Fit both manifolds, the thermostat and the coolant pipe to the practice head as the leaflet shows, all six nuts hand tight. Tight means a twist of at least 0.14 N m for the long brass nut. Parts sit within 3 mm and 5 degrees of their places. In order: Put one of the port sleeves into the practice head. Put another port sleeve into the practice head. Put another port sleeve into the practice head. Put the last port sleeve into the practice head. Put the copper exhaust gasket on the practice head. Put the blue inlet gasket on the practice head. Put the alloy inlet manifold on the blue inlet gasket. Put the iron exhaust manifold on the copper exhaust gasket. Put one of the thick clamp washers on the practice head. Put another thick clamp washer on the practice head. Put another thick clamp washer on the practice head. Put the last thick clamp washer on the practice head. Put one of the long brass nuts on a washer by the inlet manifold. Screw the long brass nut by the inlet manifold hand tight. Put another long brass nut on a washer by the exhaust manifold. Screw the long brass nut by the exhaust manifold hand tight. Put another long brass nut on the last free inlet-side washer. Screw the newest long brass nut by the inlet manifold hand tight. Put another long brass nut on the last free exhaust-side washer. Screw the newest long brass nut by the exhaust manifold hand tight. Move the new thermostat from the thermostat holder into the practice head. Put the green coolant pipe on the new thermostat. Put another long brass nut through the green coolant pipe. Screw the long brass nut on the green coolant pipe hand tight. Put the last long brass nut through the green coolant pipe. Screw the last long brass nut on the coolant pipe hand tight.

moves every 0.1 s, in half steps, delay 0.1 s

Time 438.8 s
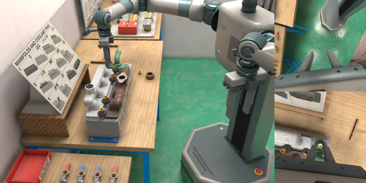C537 R449710595500600500495500600025e499648663 L579674439500600500595500531058e648631397

R501498501499348499500
R501498501500350500500
R501498501500350500500
R503498500500348500500e498496496
R503498500500348500500
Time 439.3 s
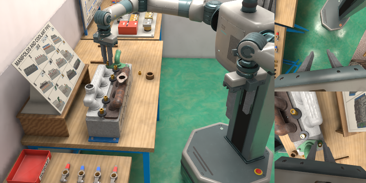C537 R449710595500600500410500543025e499648663 L579674439500600500595500531058e648631396

R501498501500348500500
R501498501500348500500
R501498501500348500500
R501498501500348500500
R501498501500350500500e497498494
